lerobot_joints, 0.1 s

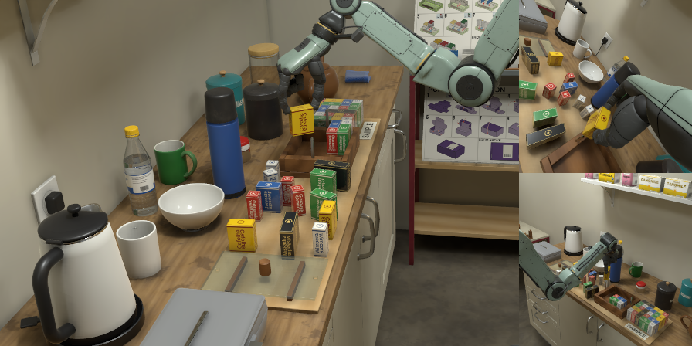R joints 24 21 105 26 -95 -33, 637 -135 202, 4 1 -100, 95 32 4, 32, tips 20 21 149, 20 90 150, 8 54 76, -14 52 68. Torso joints 786. Camera 599 1454 776, 9 -90 -42, -99 -5 -9
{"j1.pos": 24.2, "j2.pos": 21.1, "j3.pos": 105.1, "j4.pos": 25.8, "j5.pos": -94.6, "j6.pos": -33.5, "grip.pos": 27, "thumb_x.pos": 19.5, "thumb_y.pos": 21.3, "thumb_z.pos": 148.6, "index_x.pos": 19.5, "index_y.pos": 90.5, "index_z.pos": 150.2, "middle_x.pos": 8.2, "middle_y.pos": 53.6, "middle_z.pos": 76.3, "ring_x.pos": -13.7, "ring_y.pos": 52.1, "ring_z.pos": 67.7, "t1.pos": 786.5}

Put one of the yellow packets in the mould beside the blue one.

{"j1.pos": 28.5, "j2.pos": 20.6, "j3.pos": 105.9, "j4.pos": 23.4, "j5.pos": -93.7, "j6.pos": -30.4, "grip.pos": 14, "thumb_x.pos": 19.8, "thumb_y.pos": 29.3, "thumb_z.pos": 147.6, "index_x.pos": 20.4, "index_y.pos": 82.2, "index_z.pos": 149.3, "middle_x.pos": 8.2, "middle_y.pos": 53.1, "middle_z.pos": 77.0, "ring_x.pos": -13.7, "ring_y.pos": 52.2, "ring_z.pos": 67.7, "t1.pos": 786.5}
